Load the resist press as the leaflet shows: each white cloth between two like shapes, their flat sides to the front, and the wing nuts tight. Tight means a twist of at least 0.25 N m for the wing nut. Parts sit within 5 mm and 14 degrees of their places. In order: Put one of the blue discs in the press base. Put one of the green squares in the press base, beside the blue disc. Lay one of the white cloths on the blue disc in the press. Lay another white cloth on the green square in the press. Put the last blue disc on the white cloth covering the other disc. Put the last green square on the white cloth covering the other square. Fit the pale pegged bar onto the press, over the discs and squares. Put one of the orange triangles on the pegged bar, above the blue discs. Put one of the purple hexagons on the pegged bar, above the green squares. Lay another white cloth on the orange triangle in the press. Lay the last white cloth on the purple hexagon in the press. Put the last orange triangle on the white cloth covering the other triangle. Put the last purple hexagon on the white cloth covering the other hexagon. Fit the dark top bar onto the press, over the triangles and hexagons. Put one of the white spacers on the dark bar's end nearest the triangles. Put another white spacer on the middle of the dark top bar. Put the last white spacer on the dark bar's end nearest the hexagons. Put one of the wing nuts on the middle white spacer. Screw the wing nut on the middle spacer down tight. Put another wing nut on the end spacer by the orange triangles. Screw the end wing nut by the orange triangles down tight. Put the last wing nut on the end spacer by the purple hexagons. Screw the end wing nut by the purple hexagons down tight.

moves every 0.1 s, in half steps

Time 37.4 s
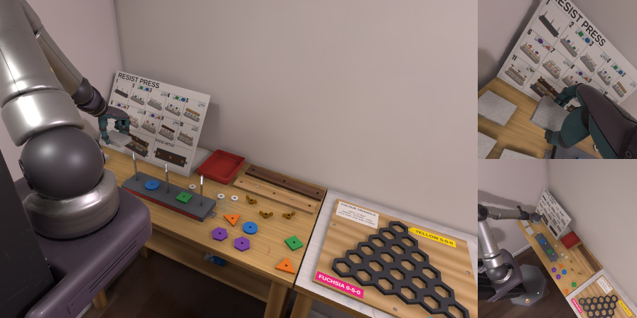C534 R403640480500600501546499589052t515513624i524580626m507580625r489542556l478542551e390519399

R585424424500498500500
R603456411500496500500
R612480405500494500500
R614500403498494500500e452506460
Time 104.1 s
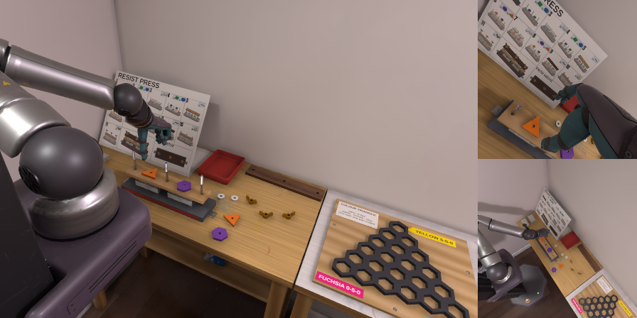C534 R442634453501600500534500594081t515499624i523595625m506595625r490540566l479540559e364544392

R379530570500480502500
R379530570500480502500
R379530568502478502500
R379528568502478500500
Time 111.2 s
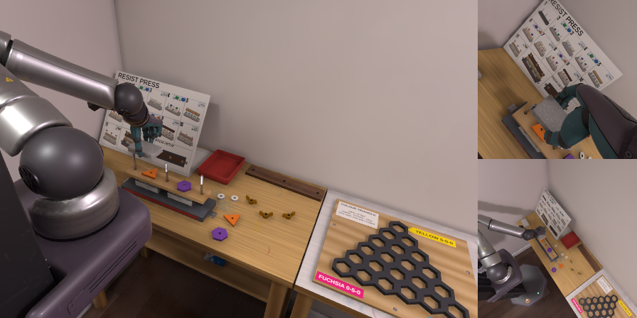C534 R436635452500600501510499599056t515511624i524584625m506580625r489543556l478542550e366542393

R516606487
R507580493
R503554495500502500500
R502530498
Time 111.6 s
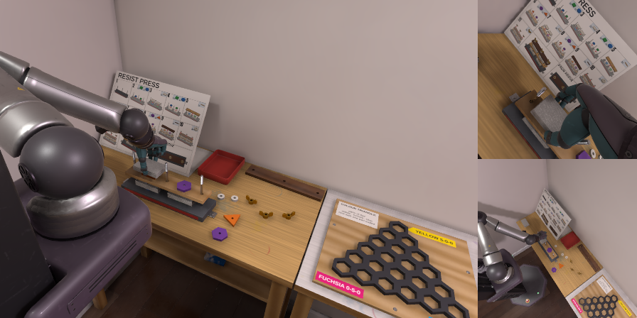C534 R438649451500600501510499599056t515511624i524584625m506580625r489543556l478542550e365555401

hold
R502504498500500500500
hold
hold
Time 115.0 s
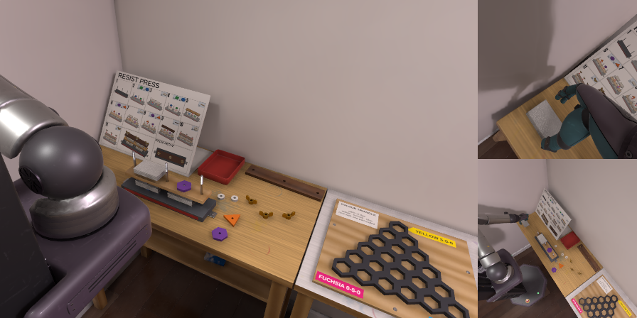C534 R367663473500600500504500600081t515499625i524595626m506595625r490540566l479539560e361544388

R502552498
R500544498
R502528500
R502514498
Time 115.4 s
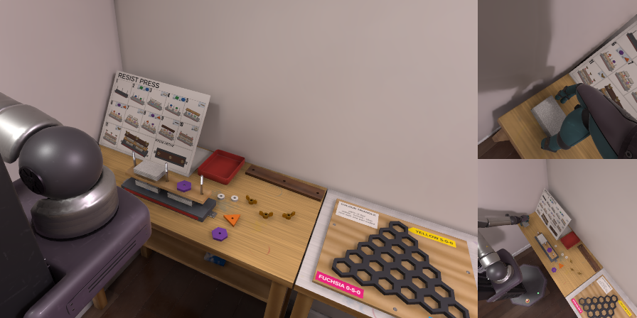C534 R367670473500600501504499600081t515499625i524595626m506595625r490540566l479539560e356555385

hold
hold
hold
Rt500511500i500489500m500488500
hold
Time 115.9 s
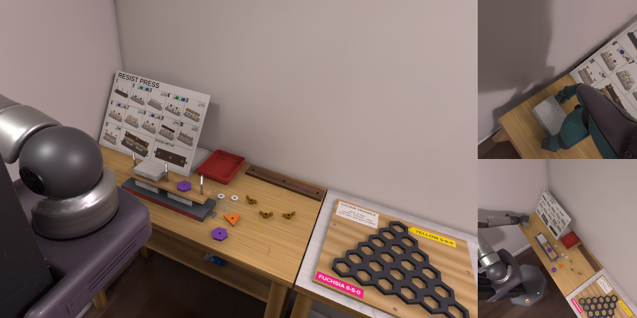C534 R367671473500600501504499600075t515501625i524591626m506592625r490540566l479539560e356556384

Rt500510500i500490500m500488500
Rt500499500i500501500m500497500
Rt500502500i500499500r500500499l500500499
Rt500507500i500497500m500500499r500500497l501500497
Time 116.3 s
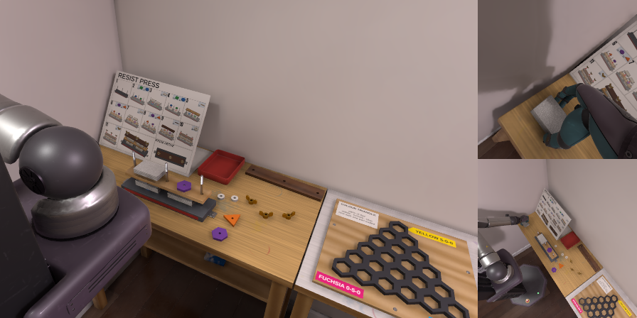C534 R367671473500600501504499600062t515507625i524586626m506582625r490540566l478539559e356556384

Rt500510499i500494499m500497499
Rt501510499i499494499m500496499r500500497l501501497
Ri499492500m500496500r500500497l501501497
Rt501510500i499491500m500495500
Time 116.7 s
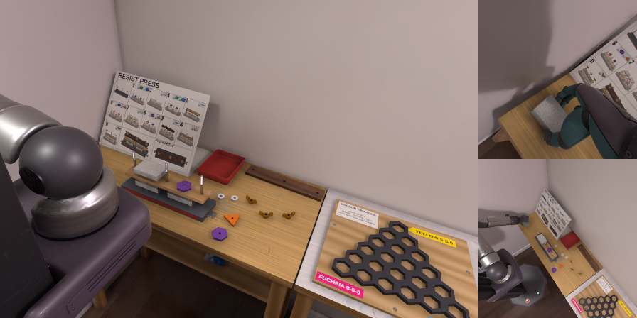C534 R367671473500600501504499600057t515511624i524585625m506580625r490540562l479540555e356556384

Rr500500497l500500498
Rl500500498
R502496498t502511499r500501497l500500498
R502488500
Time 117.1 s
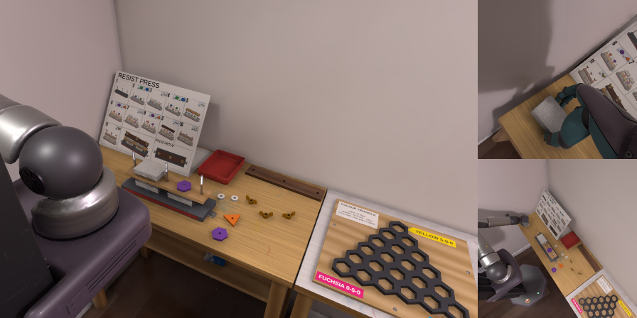C534 R367671473500600501504499600056t515510625i524584625m506578625r490540558l479540553e356556384

R502478500
R502462500r499501499l500501499
R502452498
R502460498
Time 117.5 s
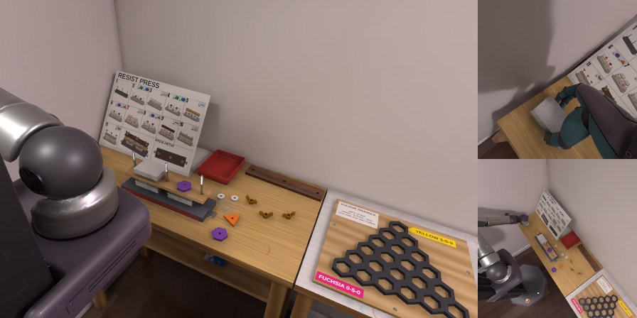C534 R367666473500600501504499600056t515510624i524584625m506578625r490542557l479541552e358551385

Rr500501499l500501499
R502490498
hold
hold
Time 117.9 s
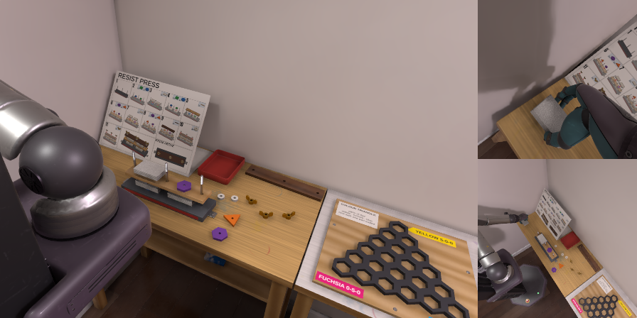C534 R367663473500600501504499600056t515510624i524584625m506578625r490542556l478542551e360547386

hold
R504468497
R504438497
R504398497500500500500
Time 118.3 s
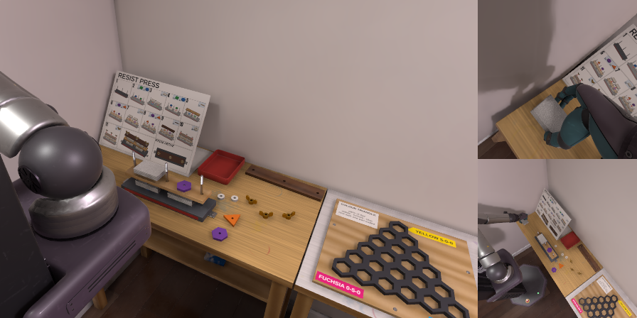C534 R367660473500600501504499600056t515510624i524584625m506578625r490542556l478542551e363542387

R507374497
R521358494e677344541
R544360483
R574390469
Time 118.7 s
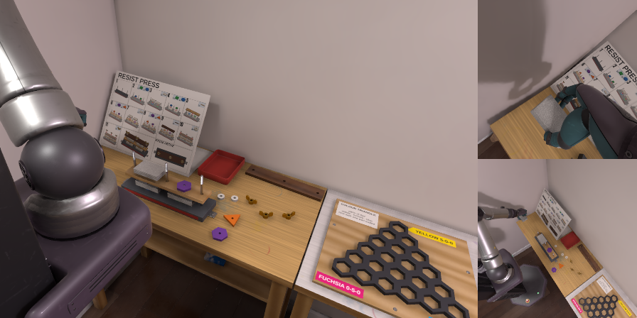C534 R371637472500600501504499600056t515510624i524584625m506578625r490542556l478542551e388517395

R598422461
R599456463
R584478470e500478459
R566492473e486490468
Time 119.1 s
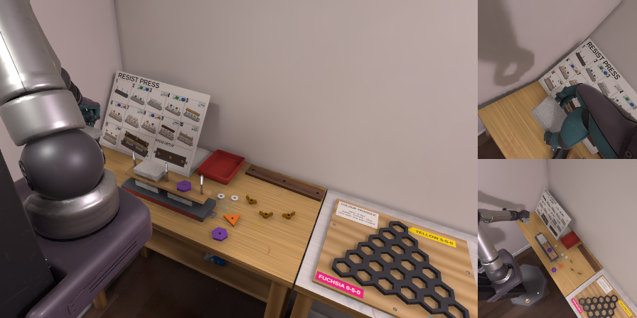C534 R384630467500600501504499600056t515510624i524584625m506578625r490542556l478542551e397507388

R559498476500502500500e503490485
R562500474e542482506
R584500470e592470523
R608498461500502500500e627466524
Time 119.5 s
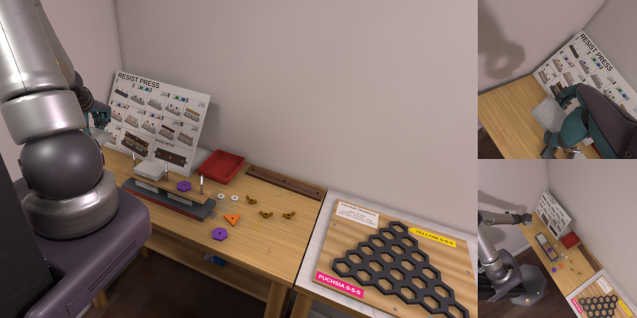C534 R396630463500600501505499600056t515510624i524584625m506578625r490542556l478542551e402504387

R628496455
R635494451500502500500
R639494449
R639496449500502500500
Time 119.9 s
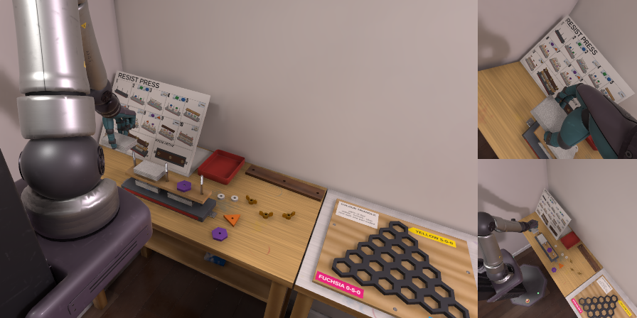C534 R414629457500600501506499600056t515510624i524584625m506578625r490542556l478542551e424499389

R641496448
R641496448500502500500
R641496448
R640498446500502500500
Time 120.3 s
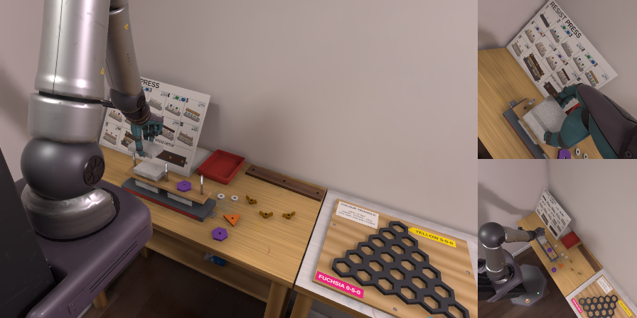C534 R439629448500600501507499600056t515510624i524584625m506578625r490542556l478542551e443497385

R641506448
R639520449500502500500
R621550454
R599580463
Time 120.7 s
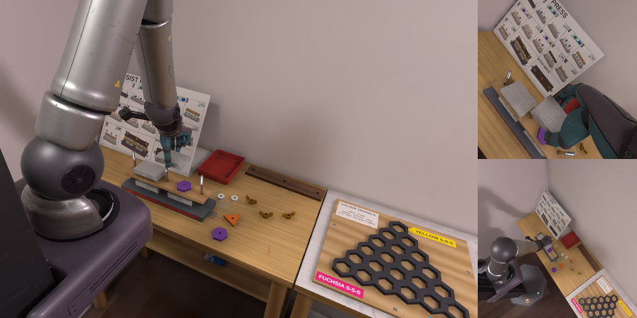C534 R460633441500600500508500600056t515510624i524584625m506578625r490542556l478542551e462499379

R564598475
R538602485
R517582491
R505558495
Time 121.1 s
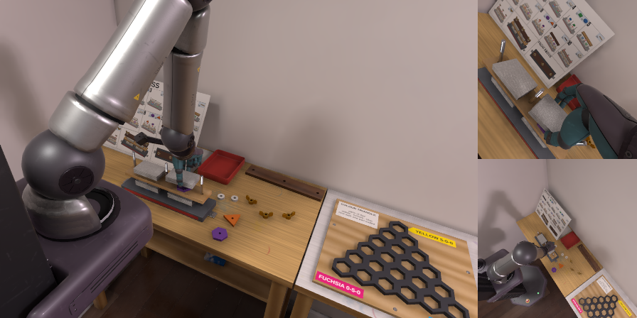C534 R466648438500600500508500600054t515511624i524582625m506578625r490542556l478542551e477511388

R501532496
Rt500510500m500496499r500501500
hold
hold
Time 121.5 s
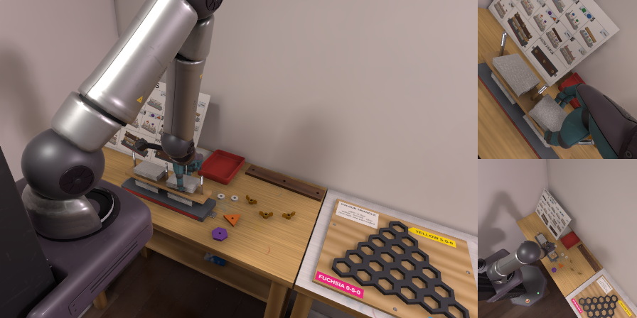C534 R466651438500600501508499600054t515511625i524582625m507578625r490543556l478542551e480515391

hold
hold
hold
R498500498
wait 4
R502496498500506500500
R504494497500514500500
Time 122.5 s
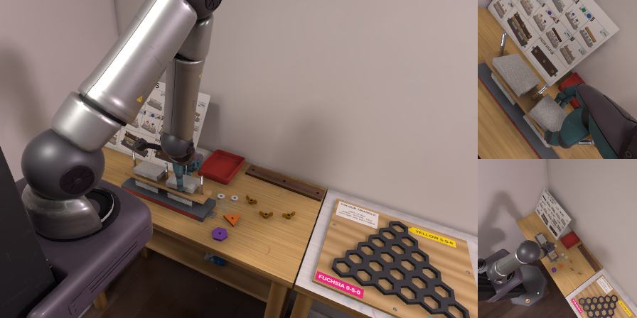C534 R466651438500600501508499600054t515511625i524582625m507578625r490543556l478542551e479515391

R506496497500518500500
R506500497500518500500
R506502497500514500500
hold
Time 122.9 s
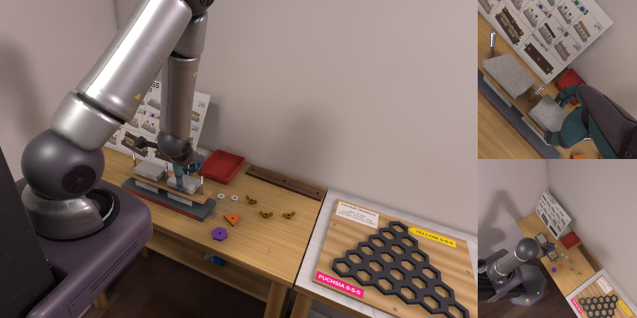C534 R467651438500600500518500598054t515511625i524582625m507578625r490543556l478542551e477514393

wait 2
R500500498
hold
Rt501505500i500497500m500498499
R500498498t500501500i500500501m500499500
Rt500498500i500502500m500502500
Rt500496500i500504500m500504500
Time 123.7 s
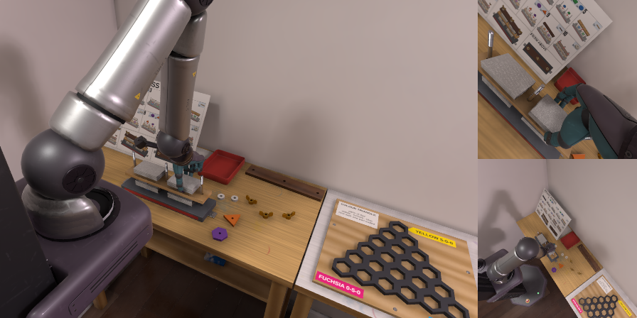C534 R467651438500600500519500598057t515509625i524584626m507580625r490543556l478542551e476514394

R499488496t500493500i500507499m500510500r500499502l500499501
R501468496t500495500i500505500r500500504l501498505
R520452490500508500500i500502500r500499504l500499504
R553450480500520500500l501498504
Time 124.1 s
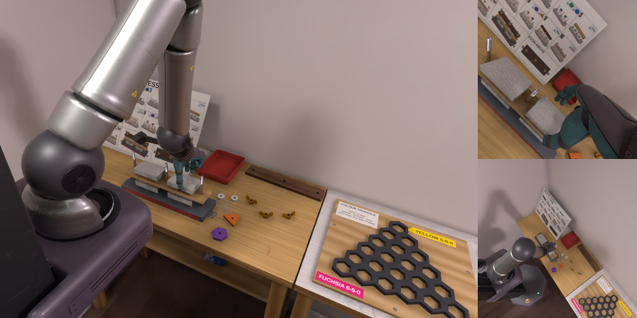C534 R469646438500600501521499598070t515504625i524589626m507589625r490542560l478540555e474511391

R587468465500540500500r500497504l500499504
R616496455500558500500t500501500r500498505l501500504e513494475
R629518451500572500500
R636532447500580500500
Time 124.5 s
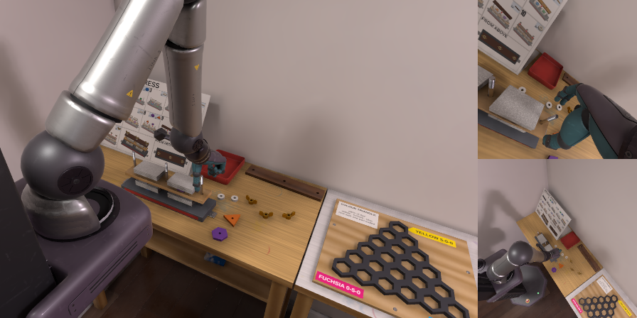C534 R486646431500600500550500587069t515505625i524589626m507589625r490540565l479539559e475508385

R631546450500578500500r500500501l500500501
R619566452500568498500
R594580461500550498500
R560586474500530498500
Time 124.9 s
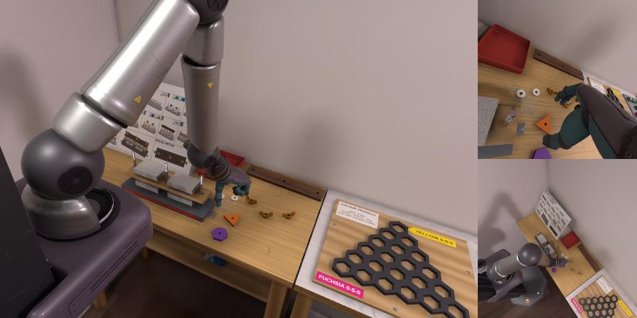C534 R504656425500600501577500564069t515505625i524589626m507589625r490540566l479539560e482516390

R532570486
R513544491
R504520497
hold
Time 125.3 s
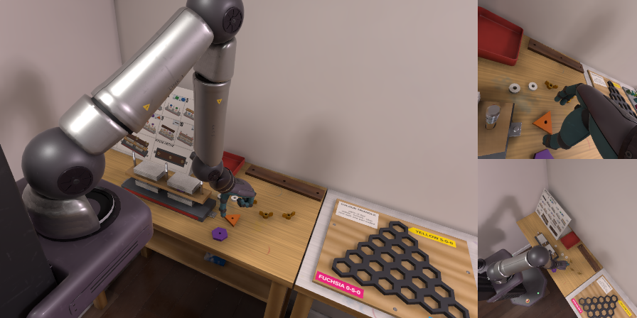C534 R507663423500600501579500561069t515505625i524589626m507589625r490540566l479539560e488524394

hold
hold
R500512498t500503500i500496500m500495501
R498524498
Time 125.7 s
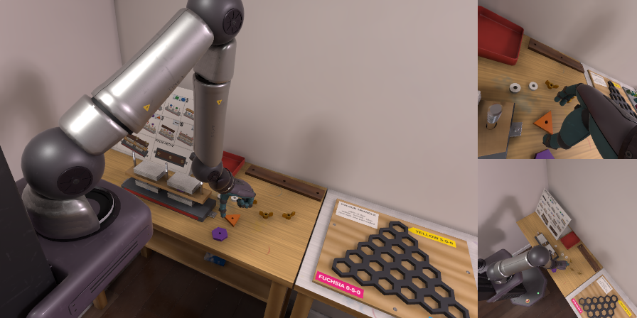C534 R507664423500600501579500561065t515506625i524587626m507586625r490540566l479539560e488525394

R498536498t500503500i500496500m500495500
R500538498t500503500i500496500m500496500
R500536498t500503500i500496500
R500532498t500503500
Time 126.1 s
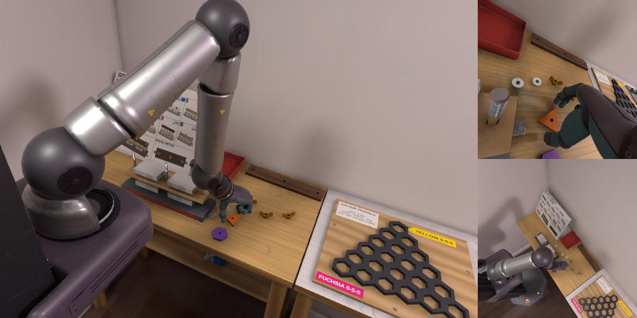C534 R507670423500600500579500561057t515510625i524582626m507582626r490540566l479539560e492531397

Rt500499500i500500499
R498512498t500504500i500498500m500498500r500500499l500500499
Rt500502500i500500501m500500499r500500501l501500500
Rt500504499i500498500m500498499r500501500
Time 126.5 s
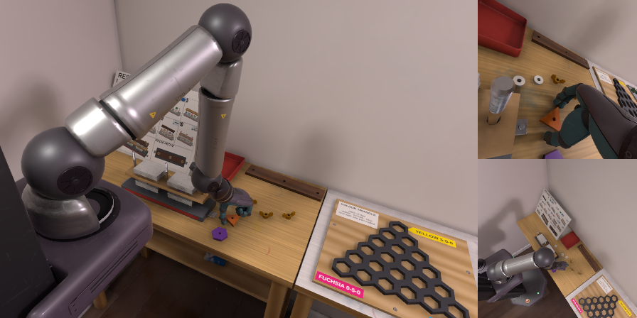C534 R507672423500600501579499561055t515510625i524581626m507581625r490540566l479539559e493533398

Rt501508499i500496499m500496499r500501498l500500498
Rt500502500i500500499m500501501r499500500l499500500
Rt500511500i500490500m500490501r500500501l500500501
R500500500t500512500i500489500m500489500
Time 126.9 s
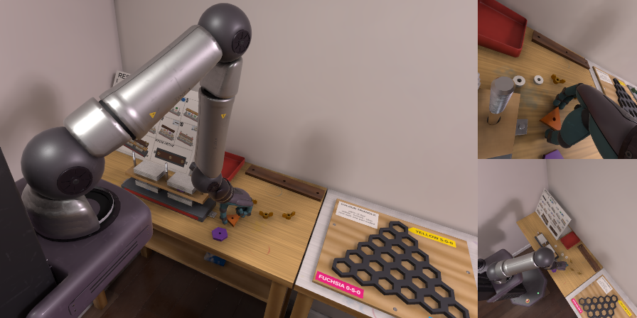C534 R507672423500600501579499561042t515517624i524574625m507575626r490540566l478539560e493533398

R500500498t500511500i500491500m500495500
Rt500504500m500496500
Rt501502499i499500500m500498499r500500499l500500499
Rt501506499i499498500m500496499r500500497l500500497
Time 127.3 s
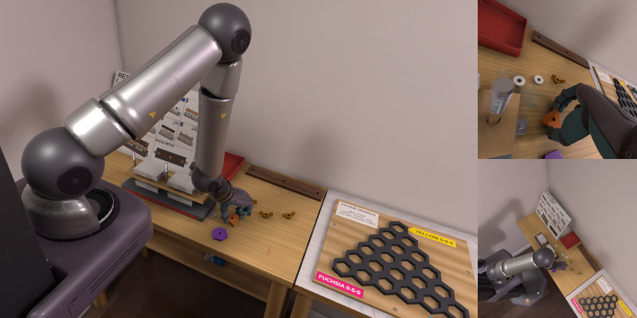C534 R507672423500600500579500561035t515520625i524570625m506570625r490541566l479539560e493533398

hold
Rt500508499i500497499m500496499r500500497l501500497
Ri500496499r500500497
Rt500508499r500500497l501501498
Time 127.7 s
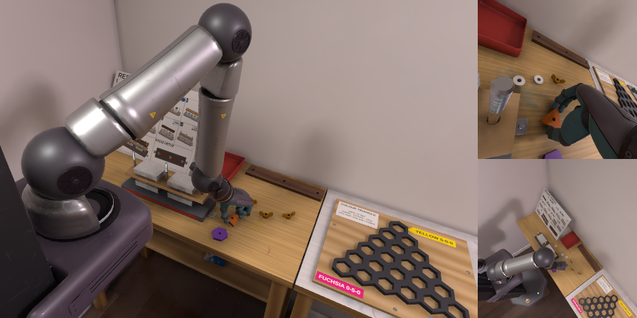C534 R507672423500600500579500561033t515520624i524569625m506569625r490541561l479539556e493533398

R500498498r500500497l500500498
R500490498
R500478498r500501498l500501498
R500462498
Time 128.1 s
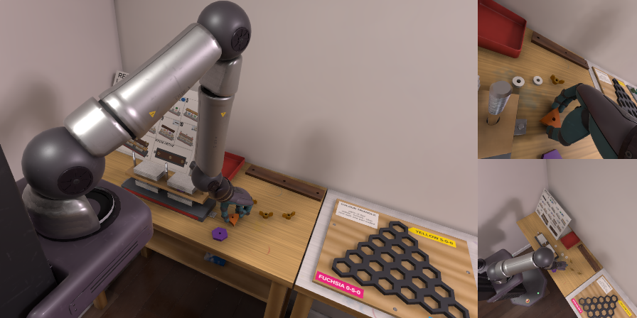C534 R507671423500600500579500561033t515521624i524569625m506569625r490541559l479540554e492532397

R498452500
R498460498r499501499l500501499
hold
hold
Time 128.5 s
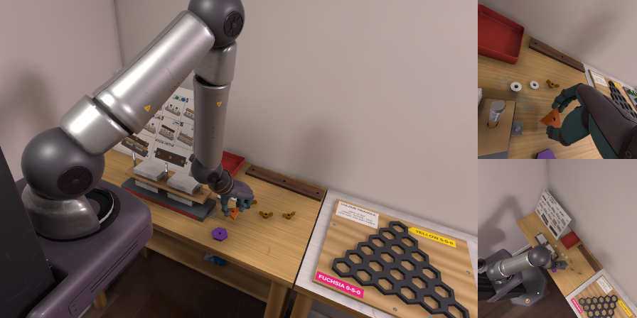C534 R507665423500600501579499561033t515521624i524569625m506569625r490542558l478542552e489526395

hold
hold
R500468498e485472485
R500436500e464442470
R500396500e434406452
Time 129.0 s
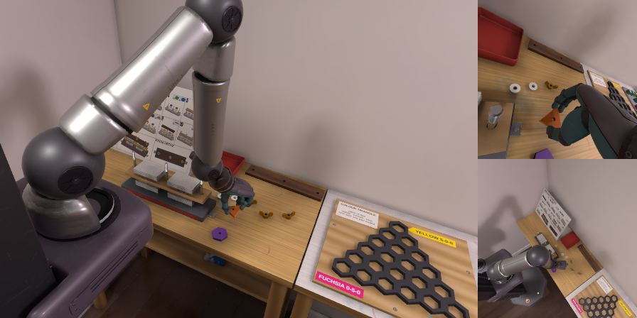C534 R507661423500600501579499561033t515521624i524569625m506569625r490542558l478542552e487522393

R494374499e407392441
R479366506e383388441
R456370515500498500500e365398447
R424394529500492500500e366420463
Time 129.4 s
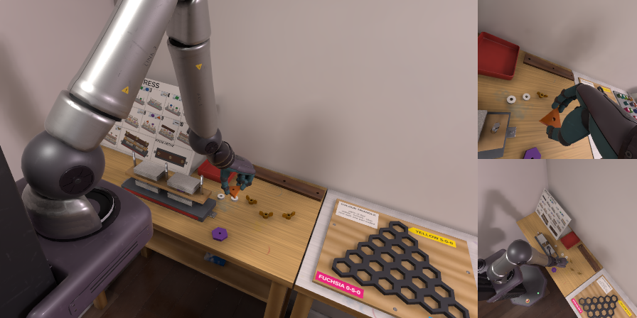C534 R504641424501600501579499561033t515521624i524569625m506569625r490542558l478542552e471505384

R398422540500486500500e378444479
R379454550500478500500
R370478554498472500500
R366492555498468500500
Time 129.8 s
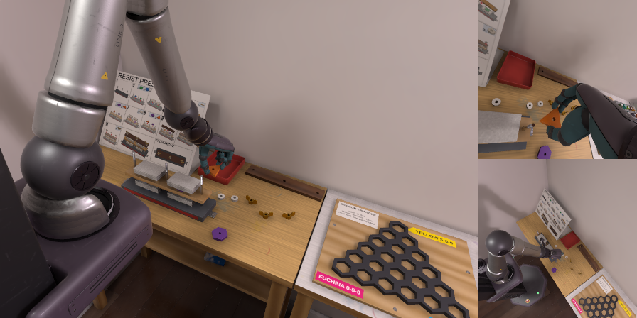C534 R490631431501600501574499567033t515521624i524569625m506569625r490542558l478542552e453498382

R364496555500466500500
R364496555500466500500
R362498553500466502500
R362498553500468502500
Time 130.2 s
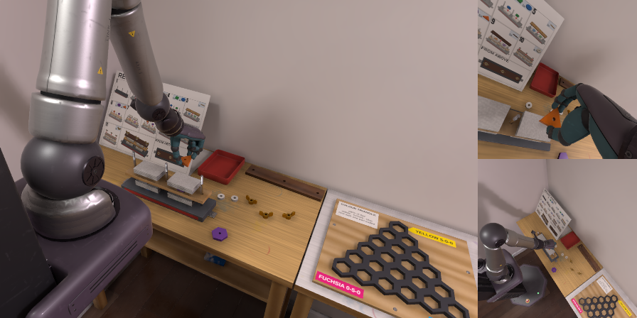C534 R466631441501600500559499581033t515521624i524569625m506569625r490542558l478542552e443497385

R364504553500470502500
R373524551500476500500
R388552544500482500500e476540576
R420576530500488500500e496556596
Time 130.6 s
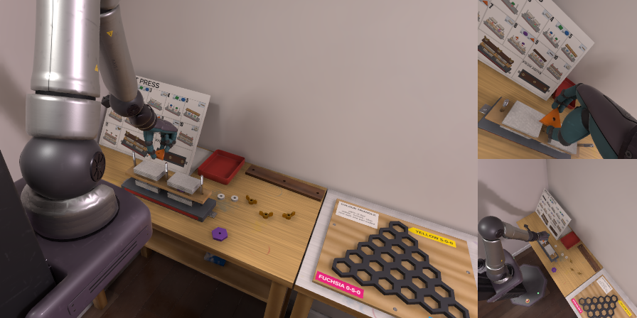C534 R445634449501600500546500589033t515521624i524569625m506569625r490542558l478542552e435500392

R452586517e515566599
R479572506502498502500e518558580
R492552500
R498528498
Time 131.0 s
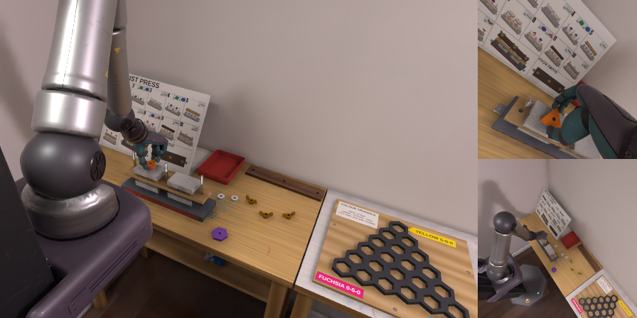C534 R439646452501600500544500590033t515521624i524569625m506569625r490542558l478542552e437509406

hold
hold
hold
Rt500505499i499497500m500497500
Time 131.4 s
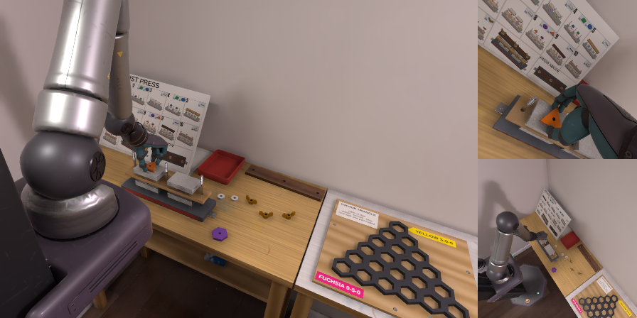C534 R439648452500600501544499590033t515521624i524569625m506569625r490542558l478542552e438511407

R502498498t500502500i500499500m500499500
Rt500499500i500501500m500501500
R502494498t500497500i500503500m500503500
R501478496t500495500i500505500m500505500
